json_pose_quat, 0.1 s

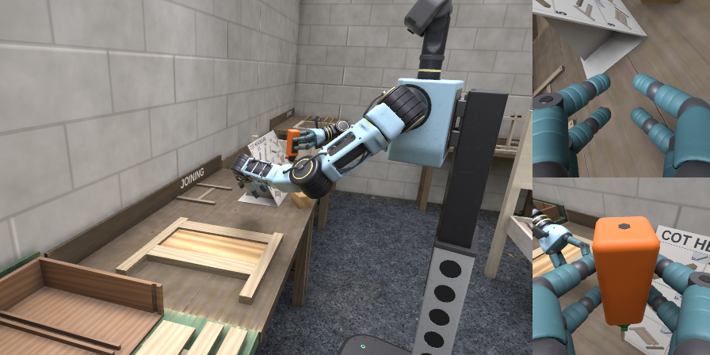R 549 -150 1072, 65 72 -24, 74 -67 0, 34, tips 18 -23 129, 19 27 131, -19 28 131, -19 -23 129. L 597 63 920, 25 -76 -60, -83 15 -53, 19, tips 19 18 131, 19 -18 131, -19 -18 131, -19 18 131. Base. Camera -94 1142 1376, 49 -82 -31, -85 -52 4
{"right": {"position": [0.549, -0.150, 1.072], "rotation": [0.249, -0.718, -0.320, -0.566], "gripper": 0.034, "thumb": [0.018, -0.023, 0.129], "index": [0.019, 0.027, 0.131], "middle": [-0.019, 0.028, 0.131], "ring": [-0.019, -0.023, 0.129]}, "left": {"position": [0.597, 0.063, 0.920], "rotation": [0.114, 0.491, -0.749, 0.430], "gripper": 0.019, "thumb": [0.019, 0.018, 0.131], "index": [0.019, -0.018, 0.131], "middle": [-0.019, -0.018, 0.131], "ring": [-0.019, 0.018, 0.131]}, "base": [0.000, 0.000, 0.000]}

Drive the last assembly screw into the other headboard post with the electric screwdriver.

{"right": {"position": [0.548, -0.149, 1.073], "rotation": [0.248, -0.718, -0.321, -0.565], "gripper": 0.019, "thumb": [0.018, 0.015, 0.106], "index": [0.019, -0.029, 0.086], "middle": [-0.019, -0.029, 0.087], "ring": [-0.019, 0.028, 0.088]}, "left": {"position": [0.596, 0.063, 0.921], "rotation": [0.115, 0.491, -0.749, 0.431], "gripper": 0.020, "index": [0.019, -0.018, 0.130]}, "base": [0.007, -0.034, -0.032]}
